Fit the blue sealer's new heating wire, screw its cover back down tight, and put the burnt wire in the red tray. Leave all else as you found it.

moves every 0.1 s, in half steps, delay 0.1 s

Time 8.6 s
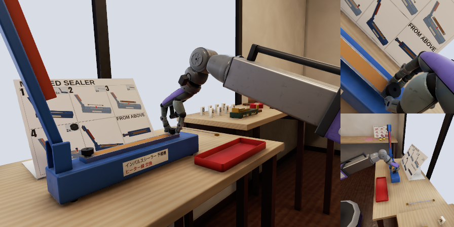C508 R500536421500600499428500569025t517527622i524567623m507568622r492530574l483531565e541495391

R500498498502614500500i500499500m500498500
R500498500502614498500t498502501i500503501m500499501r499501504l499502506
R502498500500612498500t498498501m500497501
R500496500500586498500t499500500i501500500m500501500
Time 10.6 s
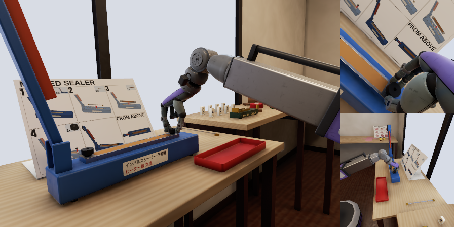C508 R501536421500600499428500569025t517527622i524567623m506567623r491531574l484531563e541495391

R500498498502612498500i500498500m500499500
R500498500502612498500t498502500m500498500r500501504l499502508
R500496500500612498500t498498501i500497501m500497501
R500496500500588498500t499500500i500498500m500501500
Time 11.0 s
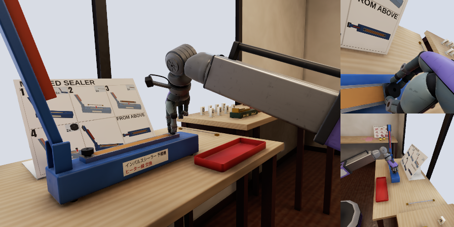C508 R501536421499600500499500600024t515527621i524566623m506567623r491531576l483531567e526495380

R500498500500506498500t501509498i499497499m500497499r500499499l500500501
R502500500500430498500t502519495i499491498m500492497r500499496l501499497
R504498499500394500500t502522492i499490497m500489496
R504496501500388500500t501520493r500499496l502499496
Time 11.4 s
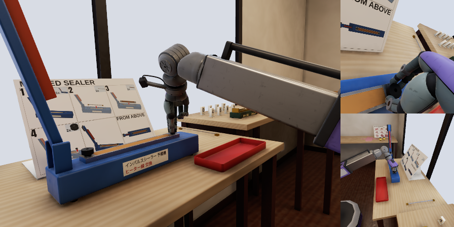C508 R500536421500600500493500600020t516530622i524564623m506565622r492531577l483531568e522495379

R504498501500386500500i498489497r500499496l501499496
R504496503500386502500t500519493m499490496r500499496
R504496503500386502500r500499496l501499496
R504496503500384502500t500513496i499493499m500493498r500500498l501500498
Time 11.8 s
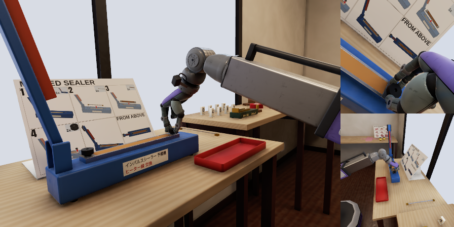C508 R500536421501600500423501564019t517530621i523564623m506564622r492530573l483530563e539495388

R504496503500386502500t500503499i500498500m501499500r500500501l500500501
R504496503499414504500t500499500i501500500m501501500r500501502
R502498502498494502500i500501500
R502498500498568500500t499500500m500501500
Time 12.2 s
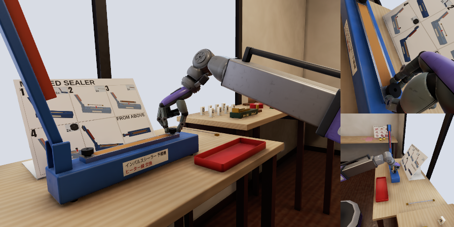C508 R500536421500600500400500505022t518528622i524565623m507566623r492530573l483530563e544495405

R502498498500604500500t499500500i500501500m500501500
R502498498502610500500t500498500i500502500m500502500
R502498500502612500500i500501499
R500496500502610500500t500500499i500499499m500500499
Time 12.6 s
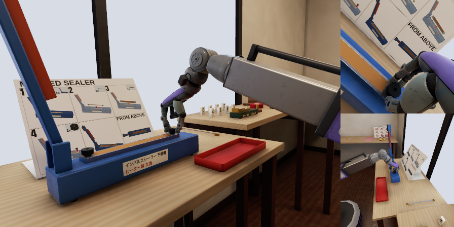C508 R500536421500600499428501570025t516527622i524567623m507567623r492530574l483530564e541495391

R500496498502610498500t500501500m500499500r500500501l500501502
R500498498502612498500t498502500i500499500m499498500r499501504l499502507
R500498500502612498500t498504501i499499501m499497501
R500498500500598498500t499499500m500496500l499502505
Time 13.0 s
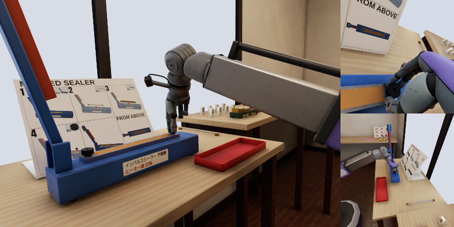C508 R500536421499600500500500600025t515527622i524566622m506567622r491531576l483531567e526495380

R500498500500558498500i500497500m500497500
R502498500500522498500t502507498i500497499m500498499
Rt502516495i499494498m500494497r501499496l501500497
Rt502520494i499492498m500492497l502499496
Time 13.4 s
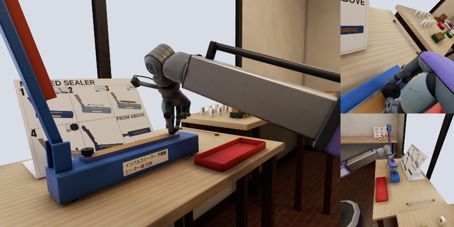C508 R500536421500600501536499593022t515528622i524565623m506564623r491532578l482532570e514494380

R502498500498486500500i498491498m500492497r500499496
R502498500498446500500r500499496l502499496
R502498500498408500500t502513496i499493499m499494498r500499496l501499496
R502498500500390500500t502514495i499493498r500499496
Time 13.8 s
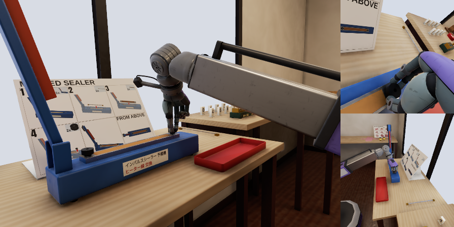C508 R500536421500600500511500599020t515530622i523565623m506564622r492530574l483531565e517494380

R502498500500390502500t501516495i499491498m500492497r500499496l501499496
R502500500500390502500t501518493i499490497r500499496
R502498500500388502500t501519493m500491496r500499496l501500497
R502498498500390502500i498490497r500499496
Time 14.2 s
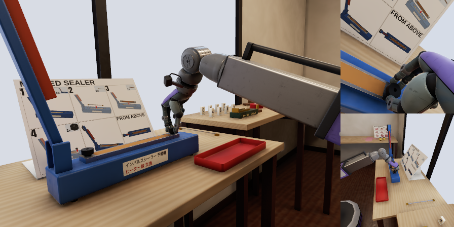C508 R500536421501600500437501578019t515530621i524564623m506564622r492529570l484530560e536495385

R502498498498390502500t501513496i498494499m500494498r500500498
R502498500498388502500t501503500i500499500m500499500r500500501l500500501
R502498500498414502500t501499500i501500500m501500500
R502498500498496502500i501500500m500501500
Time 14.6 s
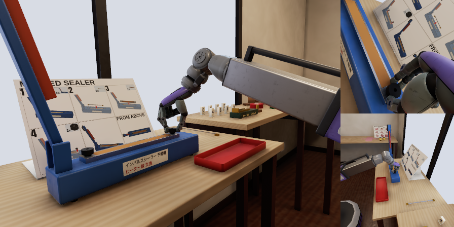C508 R500536421500600501401500511021t515529622i524565623m506564623r492529569l484530559e543494401

R502500498498570500500t500499500i500501500
R503498496500606500500m500502500
R502498498502612500500t500498500i499502500m500502500
R502498500502614500500
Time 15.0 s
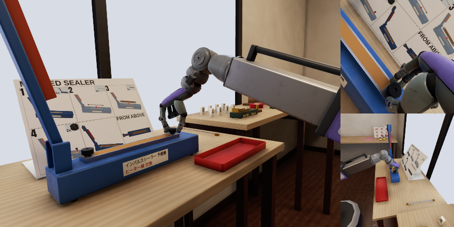C508 R500536421501600499416501554024t515527622i525566623m506566623r492529569l484530560e543495395

R502498500502612500500t500500499i499500500m500499500
R500496500502612500500i500499500
R500496500502614498500t500503500i500498500m500498500r499503509l499502511
R500496500502612498500t500504501i500496500m500497500
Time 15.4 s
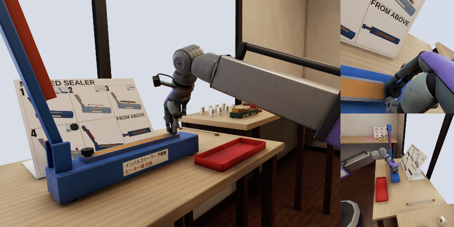C508 R500536421499600499480501598025t515527621i524567623m506566623r492529570l484530560e531495381

R500496500502586498500
R502496500502508498500t500501500i500499500m500499500
R504498501500432498500t502509497i499495499m500495498r500499497l500501500
R504498499500396500500t503517494i498492498m500492497r500499496l501500497
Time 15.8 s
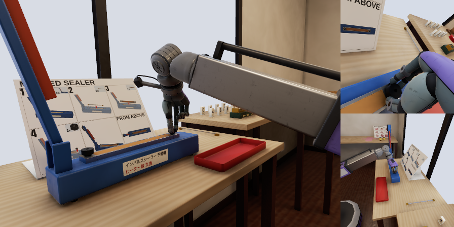C508 R500536421500600500511500599023t515528622i524565623m506565623r491532579l482532570e518494380

R502498500500388502500t502521492i498489497m500490496l501499496
R502496500500388502500r500499496l502499496
R502496500500388502500t501520492i499488497m500489496r500499496l501499496
R502496500500390502500r500499496l501500496
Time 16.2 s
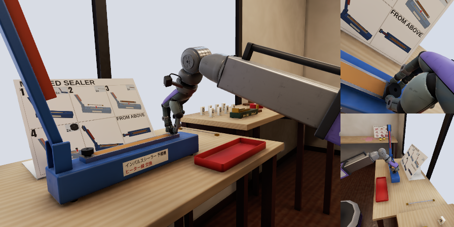C508 R500536421501600500437501578019t516530622i524565623m506564623r491531575l483531565e536495385

R502496500500388502500t500513496i499492499m500493498r500500498l501500498
R502496500500386502500t500503499i499498499m500498499r500500501l500500502
R502496498498414502500t500499500i499501500m500501500r500501503
R502496498498496502500i499501500
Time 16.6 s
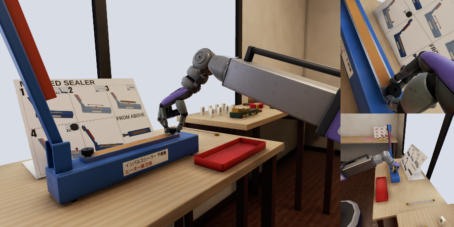C508 R500536421501600501401500511021t516529622i524565623m506565623r491530573l483531563e543495401

R502498498498570502500t500499500i500501500m500501500
R502498498500604500500i500501500m500501500
R502498500500610500500t501498500i500503500m500502500
R500496500502612500500i500503499m500502499
